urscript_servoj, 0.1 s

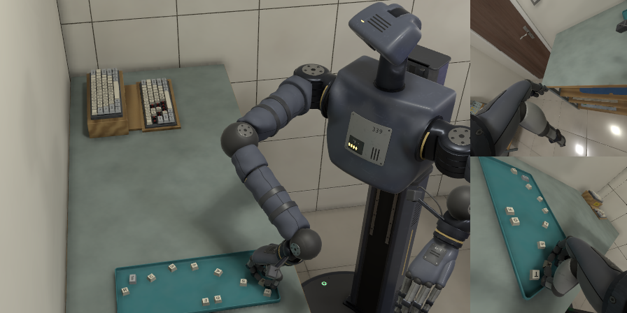R joints 91 -1 -113 78 88 -104 168, 495 -26 5, 1 0 -100, 3 -100 0, 3, tips 17 33 107, 18 60 108, 7 43 74, -10 41 66, -22 39 59. L joints 80 83 -59 125 77 -80 41, 460 351 223, 0 0 -100, -100 0 0, 96, tips 15 12 123, 21 -106 124, 4 -106 125, -13 -107 122, -28 -104 102. Torso joints 678. Base. Camera 1396 694 1284, -59 -54 -61, -68 74 1
servoj([1.5880, -0.0244, -1.9742, 1.3694, 1.5284, -1.8142, 2.9262]) # right
rq_move(247) # right
set_thumb([0.017, 0.033, 0.107]) # right
set_index([0.018, 0.060, 0.108]) # right
set_middle([0.007, 0.043, 0.074]) # right
set_ring([-0.010, 0.041, 0.066]) # right
set_little([-0.022, 0.039, 0.059]) # right
servoj([1.3927, 1.4527, -1.0242, 2.1738, 1.3416, -1.3974, 0.7157]) # left
rq_move(0) # left
set_thumb([0.015, 0.012, 0.123]) # left
set_index([0.021, -0.106, 0.124]) # left
set_middle([0.004, -0.106, 0.125]) # left
set_ring([-0.013, -0.107, 0.122]) # left
set_little([-0.028, -0.104, 0.102]) # left
set_torso([0.678])
set_base([0.000, 0.000, 0.0000])

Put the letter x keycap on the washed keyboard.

rq_move(255) # right
set_thumb([0.018, 0.037, 0.104]) # right
set_index([0.019, 0.055, 0.105]) # right
set_middle([0.007, 0.043, 0.071]) # right
set_ring([-0.010, 0.041, 0.063]) # right
set_little([-0.021, 0.039, 0.057]) # right
set_base([0.000, 0.000, 0.0001])
